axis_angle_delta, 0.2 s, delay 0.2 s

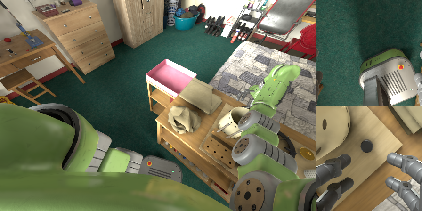R 622 -431 130, -3 8 -100, 94 34 0, 45, tips 18 -31 146, 18 31 146, -18 31 147, -18 -31 147. L 84 527 -10, 0 0 -100, 87 -50 0, 126, tips 18 74 147, 18 -74 147, -18 -74 147, -18 74 147. Base. Camera 100 17 721, 51 14 -85, 26 -97 0

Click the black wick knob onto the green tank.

right position: -0.1 -0.2 -1.1; rotation: 0.68 0.26 -0.68 0.7; gripper: 4.6; thumb: 0.0 0.0 0.0; index: 0.0 0.0 0.0; middle: 0.0 0.0 -0.1; ring: 0.0 0.0 -0.1
left position: 0.0 0.0 0.0; rotation: -0.97 -0.16 -0.18 0.1
base: 0.0 0.0 0.0
